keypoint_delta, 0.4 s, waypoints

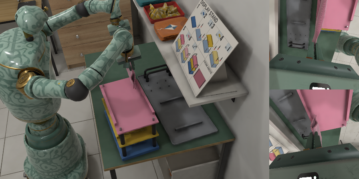R -72 854 1096, 10 96 27, -97 16 -19, 4. L -113 853 1298, 20 96 -21, -97 16 -20, 4. Base. Camera 1237, -5 67 74, 100 7 0

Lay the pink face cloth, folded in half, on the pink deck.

R500499501494502498503500500 L500500501503499500494500499 B489422499
